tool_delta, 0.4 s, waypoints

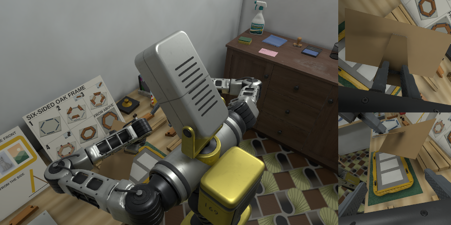R -61 830 872, -62 47 -63, -71 0 71, 110. L -196 820 700, -38 85 36, 16 -33 93, 23. Base. Camera 1014, -2 67 74, 100 3 0

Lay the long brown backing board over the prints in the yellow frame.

R500500500500500500501 L460472498506493561477 B500500500
